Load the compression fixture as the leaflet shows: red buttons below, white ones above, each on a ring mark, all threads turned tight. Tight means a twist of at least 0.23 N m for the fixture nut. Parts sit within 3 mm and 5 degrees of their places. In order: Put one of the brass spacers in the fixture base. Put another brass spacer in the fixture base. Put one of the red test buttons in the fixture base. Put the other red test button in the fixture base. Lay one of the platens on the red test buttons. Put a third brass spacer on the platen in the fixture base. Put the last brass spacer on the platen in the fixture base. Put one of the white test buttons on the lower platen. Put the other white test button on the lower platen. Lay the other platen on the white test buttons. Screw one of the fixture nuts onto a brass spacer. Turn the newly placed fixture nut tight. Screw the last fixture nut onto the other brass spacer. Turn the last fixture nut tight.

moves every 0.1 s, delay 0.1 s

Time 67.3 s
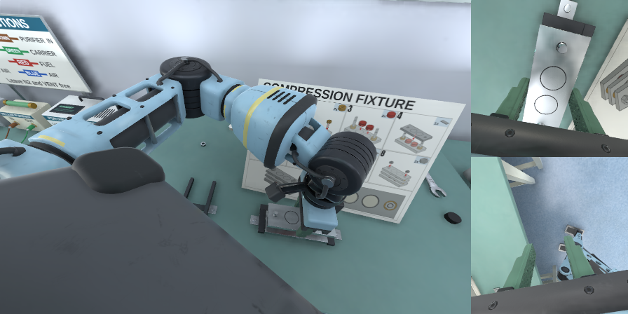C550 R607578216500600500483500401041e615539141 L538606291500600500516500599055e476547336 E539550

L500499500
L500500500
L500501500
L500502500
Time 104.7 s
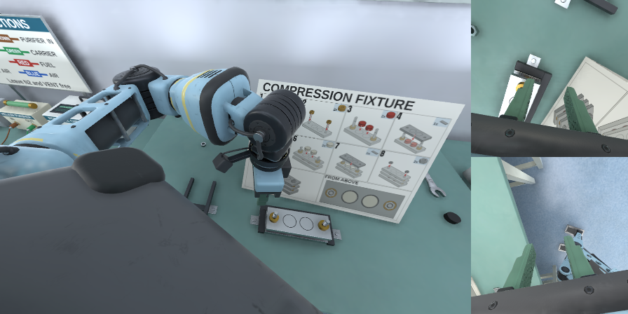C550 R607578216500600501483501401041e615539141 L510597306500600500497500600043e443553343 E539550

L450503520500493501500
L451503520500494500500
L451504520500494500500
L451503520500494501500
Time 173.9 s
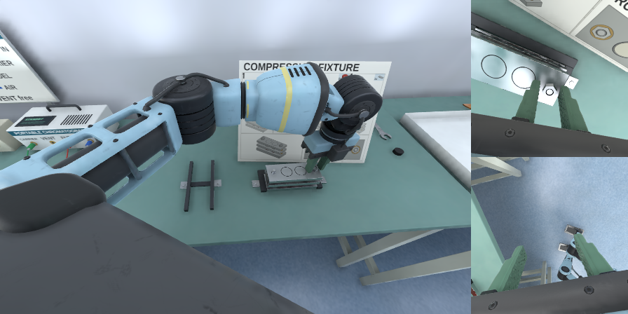C550 R608578243500600500508500400068e633540172 L556603326499600501589500546027e479547318 E525550

L500500500500442500500
L500500500500442499500
L500500500500443499500
L500500500499443500500
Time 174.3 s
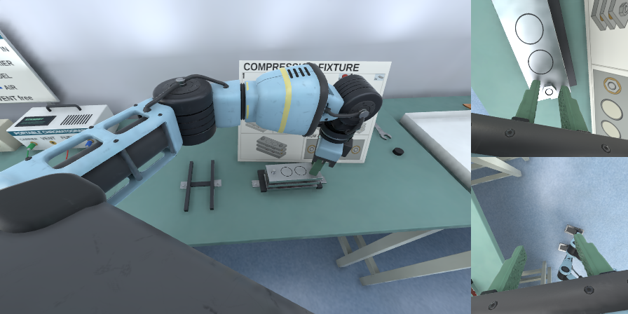C550 R608578243500600500508500400068e633540172 L556603326500600500522500597027e479548318 E525550

L500500500499442500500
L500500500500442500500
L500500500500442500500
L500500500500443500500
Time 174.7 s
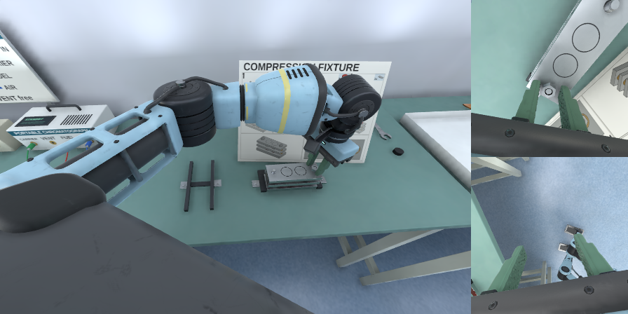C550 R608578243500600500508500400068e633540172 L556603326500600500448500585027e479549318 E525550

L500500500500443501500
L500500500500443501500
L500500499500442500500
L500500500500442500500
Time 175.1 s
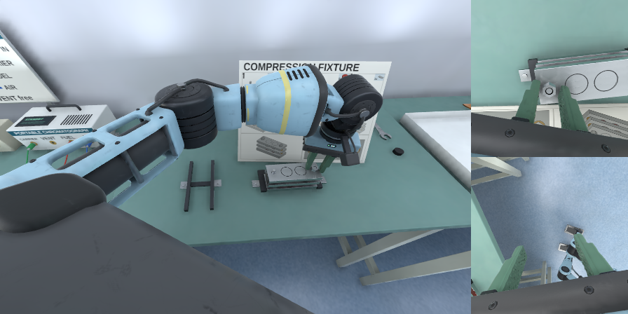C550 R608578243500600500508500400068e633540172 L556602326500600500400500505027e479550318 E525550

L500500500500442500500
L500500500500442500500
L500500500500442500500
L500500500500455500500
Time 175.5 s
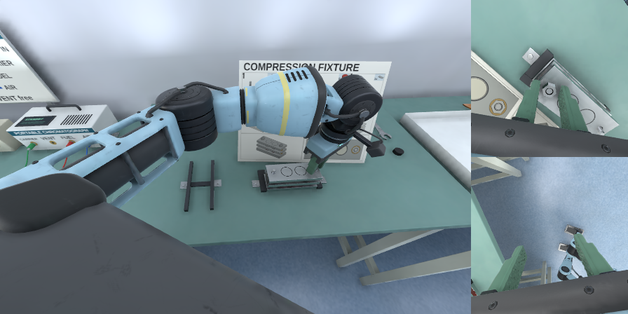C550 R608578243500600500508500400068e633540172 L556602326500600500432500427027e479551317 E525550

L500500500500478500500
hold
hold
L500500500500501500473
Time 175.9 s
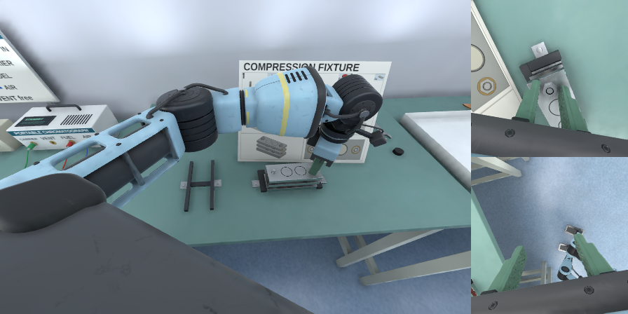C550 R608578243500600500508500400068e633540172 L556602326500600500448500415027e479552317 E525550

hold
hold
hold
L500500500500504500500
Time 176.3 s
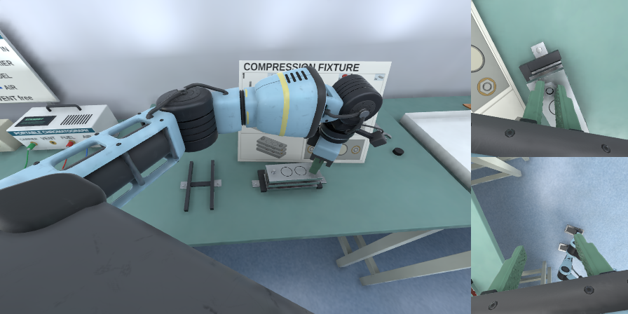C550 R608578243500600500508500400068e633540172 L556602326500600500447500415016e479552317 E525550

L500500500500524500500
L500500500500546500500
L500500500500555500500
L500500500500557500500
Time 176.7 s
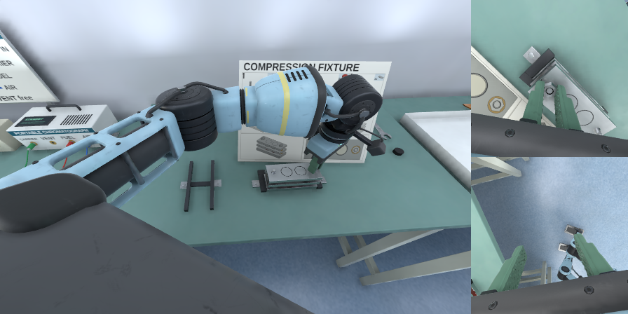C550 R608578243500600500508500400068e633540172 L556602326500600500410500457016e479551317 E525550

L500500500500558500500
L500500500500558500500
L499500500500557500500
L499500500500558500500
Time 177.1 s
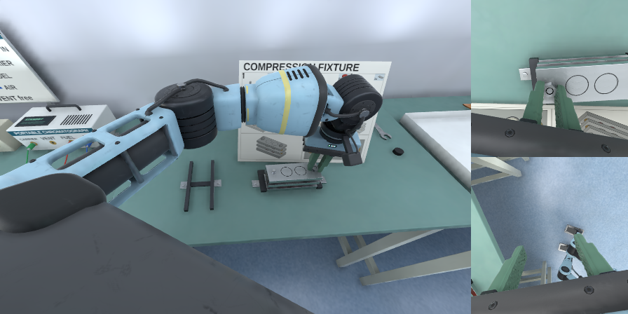C550 R608578243499600500508500400068e633540172 L556603326500600500409500542016e479549318 E525550

L499501500500558500500
L499501500500558500500
L499501500500557500500
L499501500500557500500
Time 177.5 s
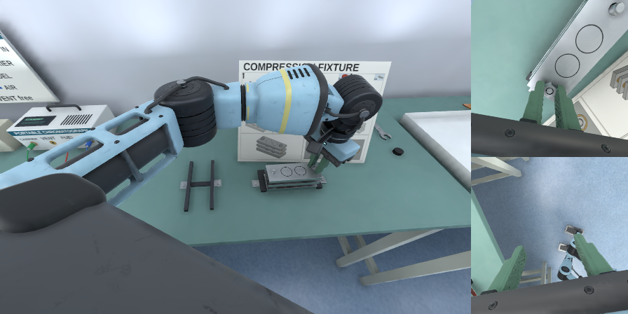C550 R608578243500600500508500400068e633540172 L556603326500600500473500596016e479548318 E525550

L499501500500558500500
L499501500500558500500
L499501500500558500500
L499501501500557500500
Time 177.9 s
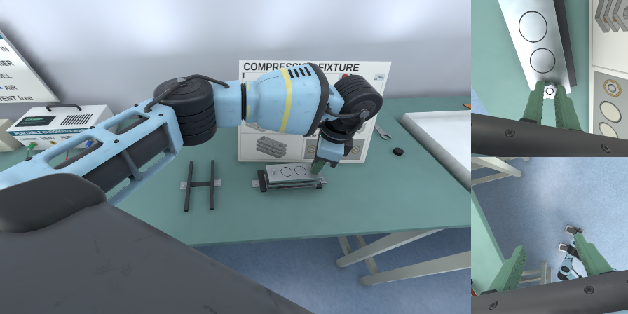C550 R608578243500600500508500400068e633540172 L556603326500600500557500582016e479548318 E525550

L499501501500558500500
L499501501500558500500
L499501501500557500500
L499501501500557500500
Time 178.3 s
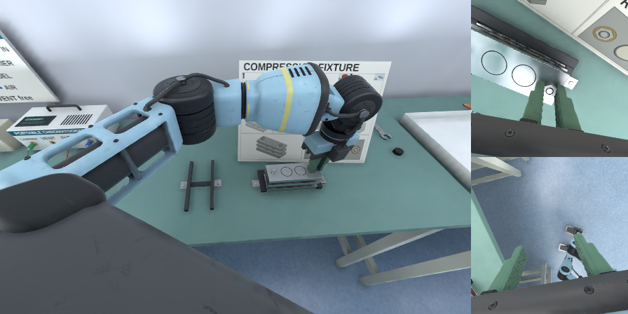C550 R608578243500600500508500400068e633540172 L556603326500600500598500520016e479547318 E525550

L499501501500557500500
L499501501500558500500
L500501501500558500500
L500501501500553500500
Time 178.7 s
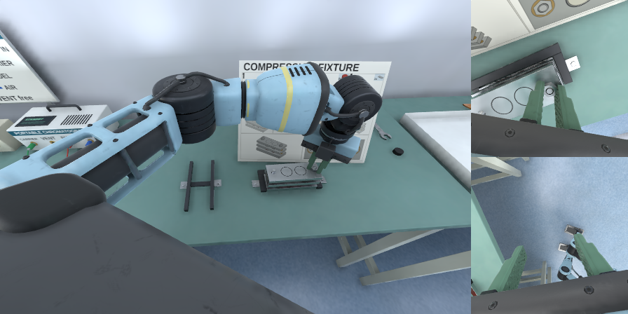C550 R608578243500600500508500400068e633540172 L556603326499600500571500430016e479546318 E525550

L500500501500533499500
L500500501500512499500
hold
hold
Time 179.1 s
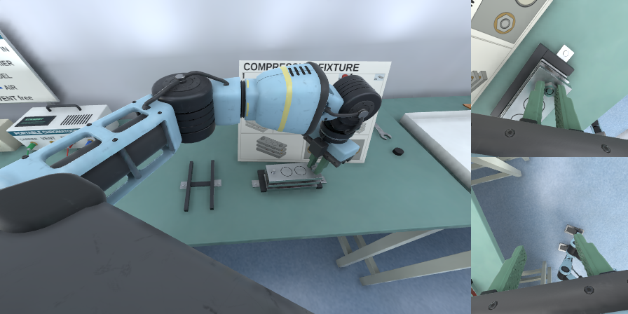C550 R608578243500600500508500400068e633540172 L556603326500600500547500412016e479546318 E525550

L500500501501500500511
hold
hold
hold
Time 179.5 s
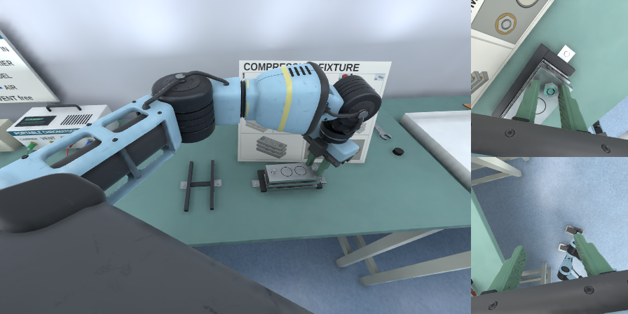C550 R608578243500600500508500400068e633540172 L555603326500600500547501412027e479546318 E525550

L501500499500496500500
L500500499499475500500
L500500499499454500500
L500500500500444500500
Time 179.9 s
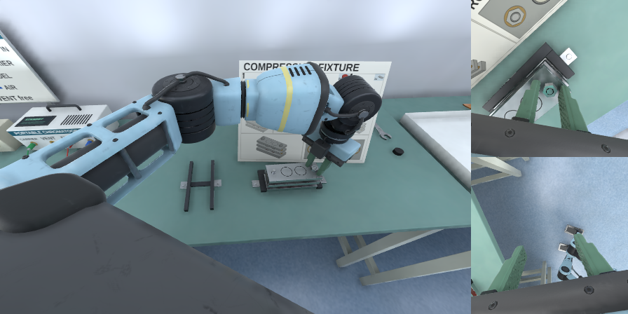C550 R608578243500600500508500400068e633540172 L555603326500600500575500434027e479547318 E525550

L500500500500442500500
L500500500500443500500
L500500500500442500500
L500501500500443500500
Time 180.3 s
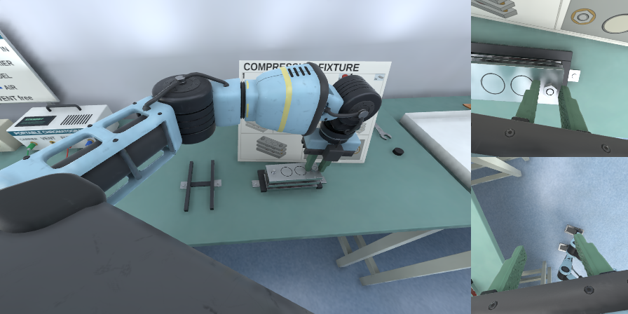C550 R608578243500600500508500400068e633540172 L556603326500600500599500515027e479547318 E525550

L500501500500442500500
L500500500500442500500
L500500500500442500500
L500500500500442500500
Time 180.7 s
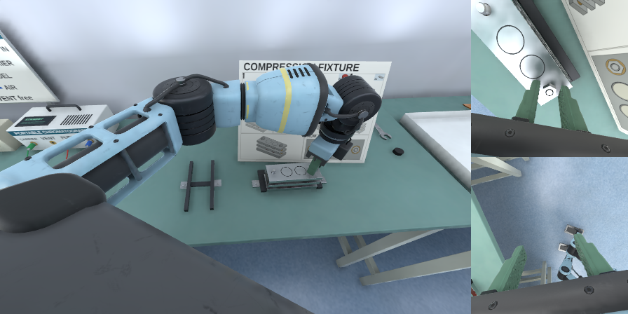C550 R608578243500600500508500400068e633540172 L555603326500600500552500585027e479548318 E525550

L500500500500442500500
L500500500500443500500
L500500500500443500500
L500500500500443500500
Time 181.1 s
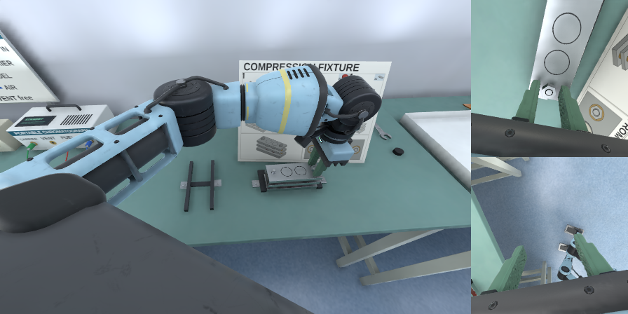C550 R608578243500600500508500400068e633540172 L556603326500600500468500595027e479549318 E525550

L500500500500442500500
L500500500500442500500
L500500500500442500500
L500500500500443500500
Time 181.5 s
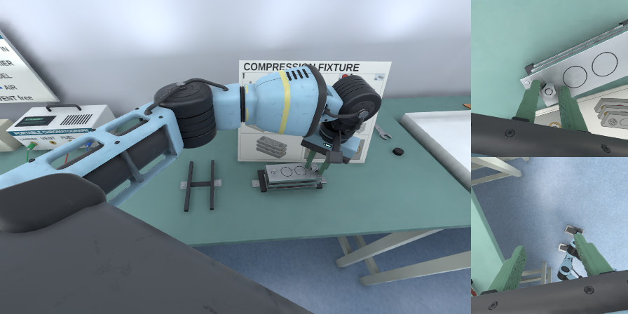C550 R608578243500600500508500400068e633540172 L556603326500600500407500536027e479550318 E525550

L500500500500443500500
L500500500500442500500
L500500500500442500500
L500500499500443500500
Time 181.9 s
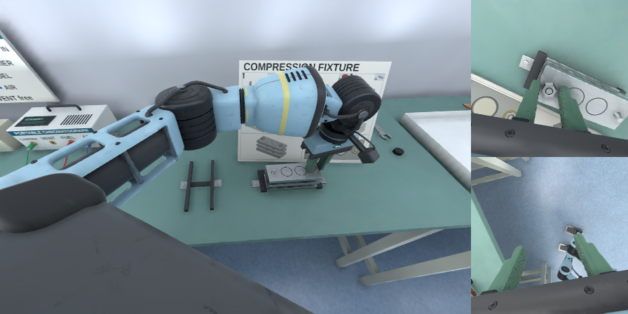C550 R608578243500600500508500400068e633540172 L556603326500600500412500452027e479551318 E525550

L500500500500446500500
L500500500500466500500
L500500500499488500500
hold
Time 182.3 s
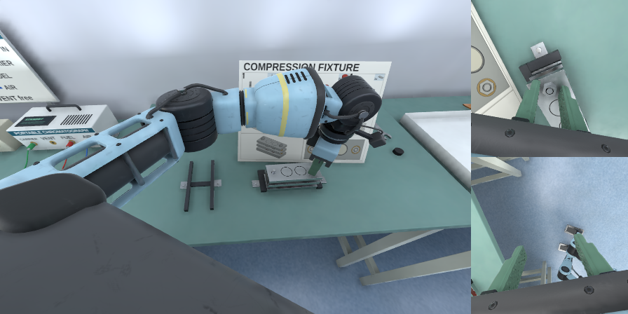C550 R608578243500600500508500400068e633540172 L556603326500600500448500415027e479552317 E525550

L500500500500500500500
hold
L500500500500500500473
hold
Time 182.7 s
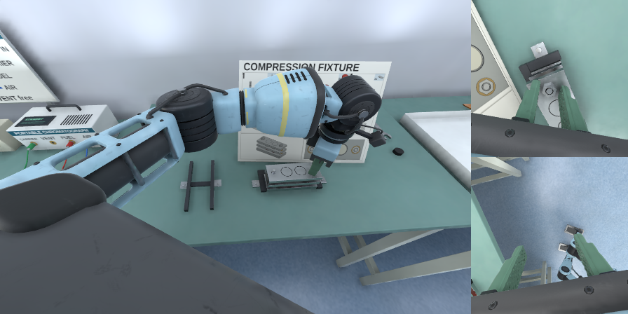C550 R608578243500600500508500400068e633540172 L556603326500600500448500415018e479552317 E525550

hold
hold
L500500500500504500500
L500500500500525500500
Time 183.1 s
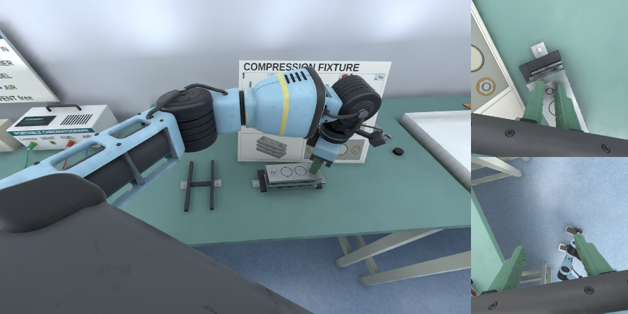C550 R608578243500600500508500400068e633540172 L556603326500600500446500416016e479552317 E525550

L500500500500546500500
L500500500500556500500
L500500500500557500500
L500500500501558500500
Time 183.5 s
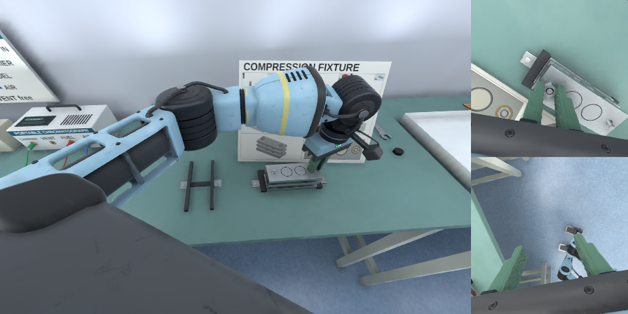C550 R608578243500600500508500400068e633540172 L556603326500600500403500478016e479551317 E525550

L500500500501558500500
L499500499500557500500
L499500499500557500500
L499500499500558500500
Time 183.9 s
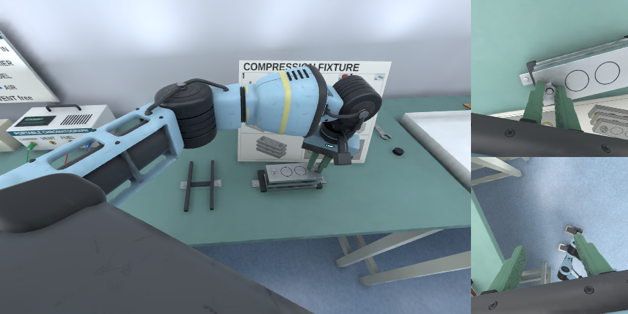C550 R608578243499600500508500400068e633540172 L556603326500600500414500551016e479550317 E525550

L499500500500558500500
L499500500500558500500
L499500500500558500500
L499500500500557500500
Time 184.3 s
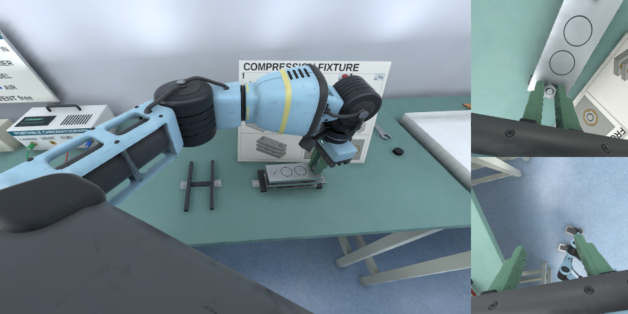C550 R608578243499600500508500400068e633540172 L556603326500600500484500599016e479549318 E525550

L499500500500557500500
L499500500500558500500
L499500500500557500500
L499500501501557500500
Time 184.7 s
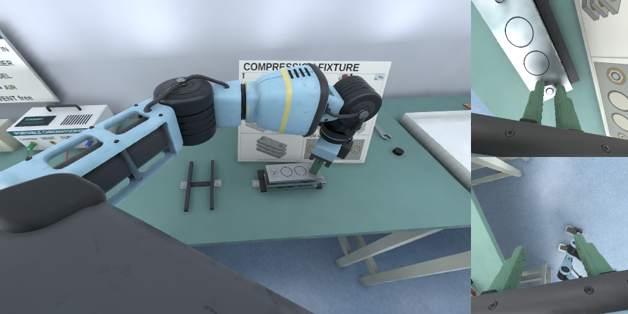C550 R608578243499600500508500400068e633540172 L556603326500600500573500569016e479548318 E525550

L499500501501558500500
L499500501500558500500
L499500501500558500500
L499500501500558500500
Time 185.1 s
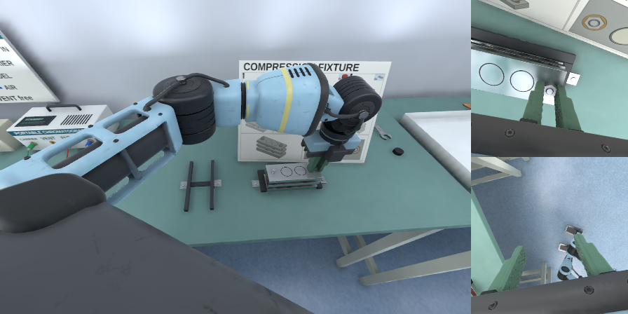C550 R608578243500600500508500400068e633540172 L556603326500600500599500488016e479547318 E525550

L499500501500557500500
L500500501500557500500
L500500501500553500500
L500500501500533500500
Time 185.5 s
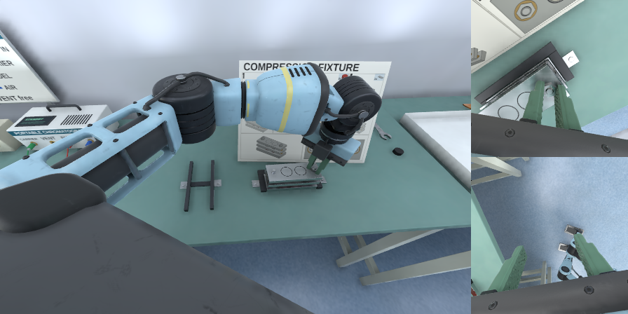C550 R608578243500600500508500400068e633540172 L556603326499600500557500418016e479546318 E525550

L500500501500512499500
hold
hold
L500500501501499500511
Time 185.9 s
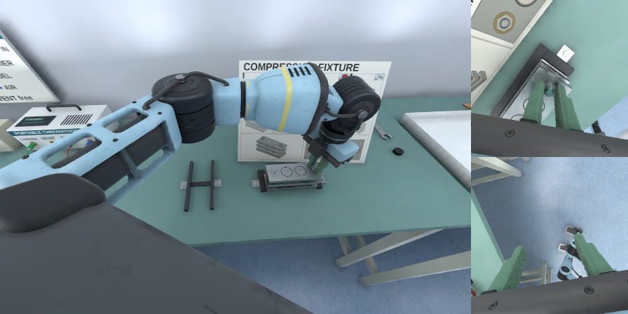C550 R608578243500600500508500400068e633540172 L556603326500600500548500412016e479546318 E525550

hold
L500500500500500500500
hold
L501500499500496500500
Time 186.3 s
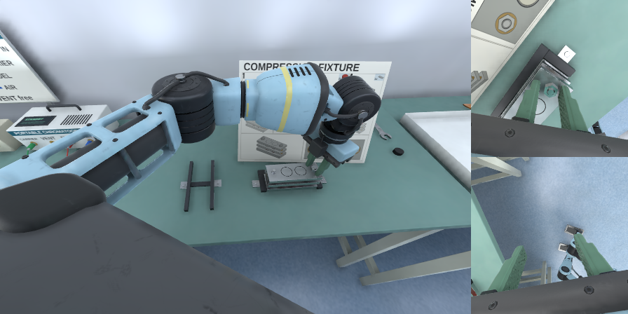C550 R608578243500600500508500400068e633540172 L555603326500600500548500412027e479546318 E525550

L501500499500476500500
L500500499500454500500
L500500500500444500500
L500500500500443500500
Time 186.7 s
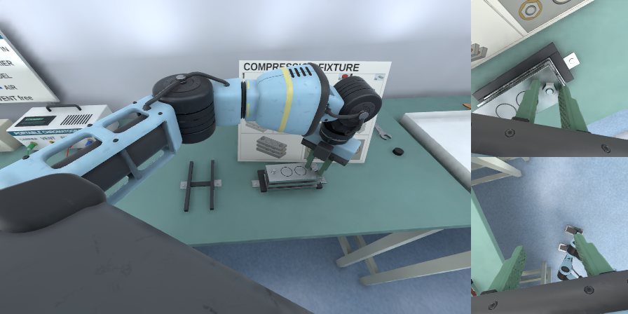C550 R608578243500600500508500400068e633540172 L556603326499600500588501452027e479547318 E525550

L500500500500442500500
L500501500500442500500
L500501500500442500500
L500500500500442500500
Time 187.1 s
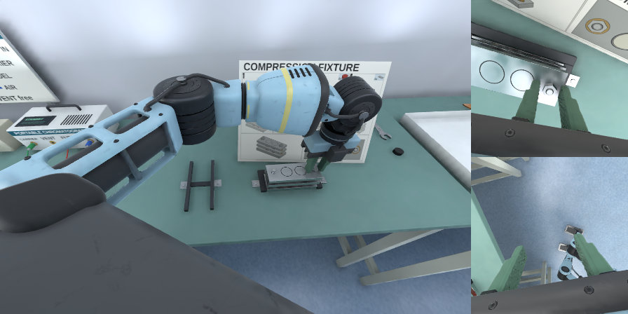C550 R608578243500600500508500400068e633540172 L556603326499600500597501526027e479547318 E525550

L500500500500442500500
L500500500500442499500
L500500500500442499500
L500500500500442500500
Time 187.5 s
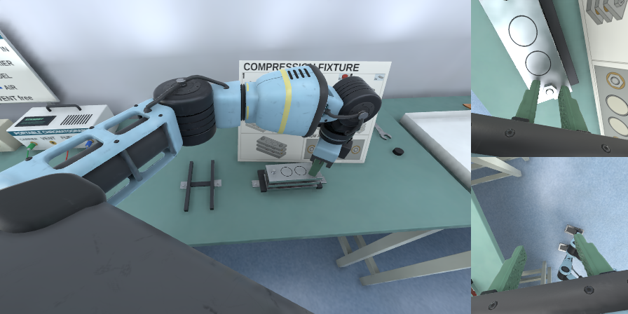C550 R608578243500600500508500400068e633540172 L556603326500600500531500595027e479548318 E525550

L500500500500443500500
L500500500500443500500
L499500500500442500500
L500500500500442500500
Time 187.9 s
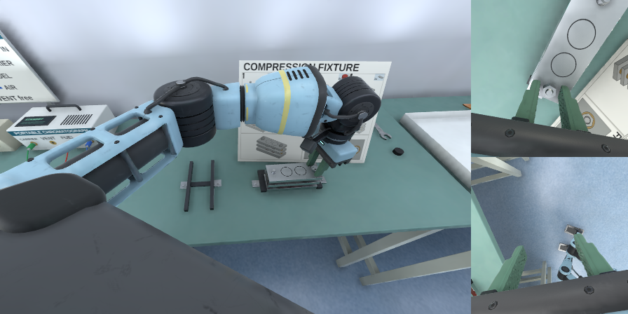C550 R608578243500600500508500400068e633540172 L555603326500600500448500585027e479549318 E525550

L500500500500443500500
L500500500499443500500
L500500500499443500500
L500500500500442500500
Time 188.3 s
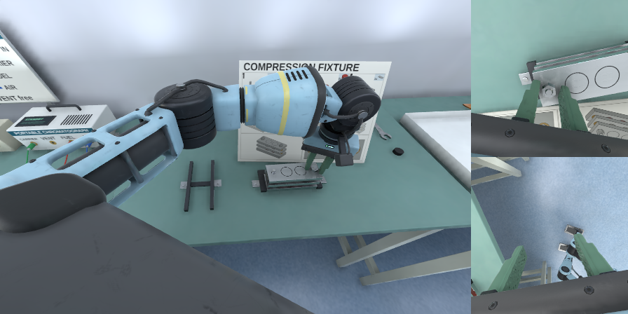C550 R608578243500600500508500400068e633540172 L555603326500600500401500515027e479550318 E525550

L500500500500442500500
L500500500500443500500
L500500500500442501500
L500500500500446500500
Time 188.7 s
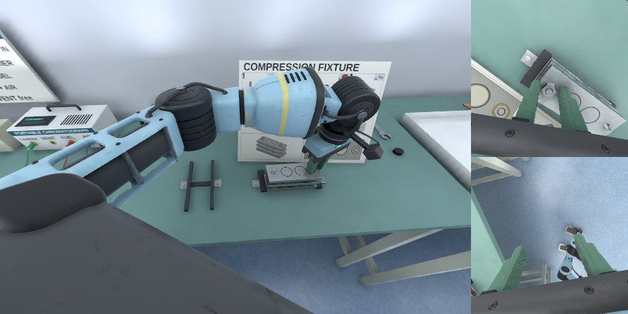C550 R608578243500600500508500400068e633540172 L556603326500600500425500434027e479552317 E525550

L500500500500466500500
hold
hold
hold
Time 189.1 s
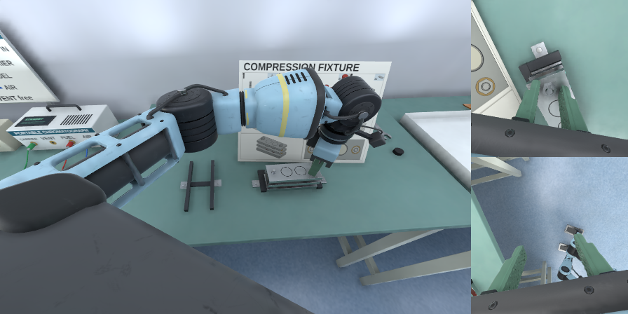C550 R608578243500600500508500400068e633540172 L556603326500600500448500415027e479552317 E525550

L500500500500500500473
hold
hold
hold
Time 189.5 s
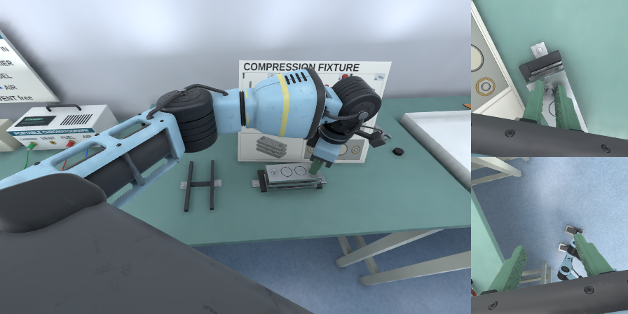C550 R608578243500600500508500400068e633540172 L556603326500600500448500414016e479552317 E525550

L500500500500513500500
L500500500500536500500
L500500500500552500500
L500500500500556500500
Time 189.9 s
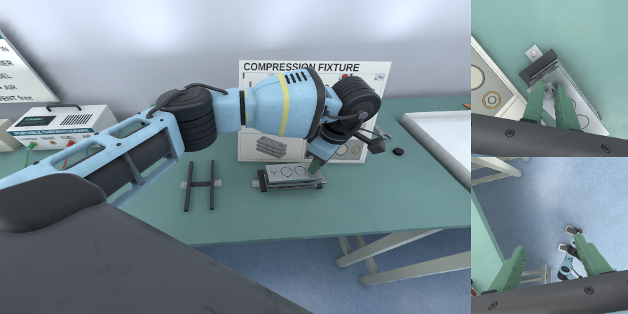C550 R608578243500600500508500400068e633540172 L556603326500600500415500447016e479551317 E525550

L500500500500556500500
L500500499500557500500
L500500499500558500500
L499500499500557500500
